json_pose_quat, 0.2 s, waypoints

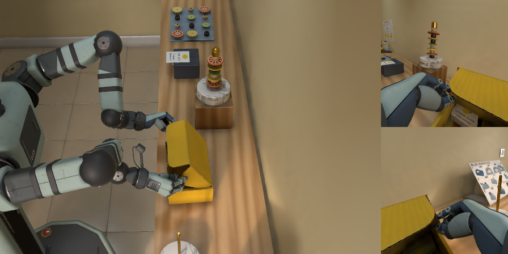R 562 -69 130, 71 48 -51, 60 -80 8, 1, tips 16 31 105, 25 47 107, 4 42 105, -8 36 47. L 552 133 134, 73 -44 -52, -56 -82 -9, 3, tips 17 -32 105, 21 -51 107, 5 -44 106, -8 -36 47. Base. Camera 542 -844 1219, 4 68 -74, 100 -6 0
{"right": {"position": [0.562, -0.069, 0.130], "rotation": [0.122, -0.817, -0.296, -0.480], "gripper": 0.001, "thumb": [0.016, 0.031, 0.105], "index": [0.025, 0.047, 0.107], "middle": [0.004, 0.042, 0.105], "ring": [-0.008, 0.036, 0.047]}, "left": {"position": [0.552, 0.133, 0.134], "rotation": [0.106, 0.825, -0.280, 0.479], "gripper": 0.003, "thumb": [0.017, -0.032, 0.105], "index": [0.021, -0.051, 0.107], "middle": [0.005, -0.044, 0.106], "ring": [-0.008, -0.036, 0.047]}, "base": [0.000, 0.000, 0.000]}

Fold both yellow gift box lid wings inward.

{"right": {"position": [0.554, -0.062, 0.111], "rotation": [0.132, -0.793, -0.322, -0.500], "gripper": 0.000, "thumb": [0.007, 0.053, 0.095], "index": [0.017, 0.031, 0.100], "middle": [0.004, 0.036, 0.102], "ring": [-0.009, 0.036, 0.046]}, "left": {"position": [0.543, 0.125, 0.114], "rotation": [0.119, 0.819, -0.293, 0.480], "gripper": 0.000, "thumb": [0.010, -0.052, 0.096], "index": [0.017, -0.032, 0.100], "middle": [0.005, -0.038, 0.102], "ring": [-0.008, -0.035, 0.047]}}
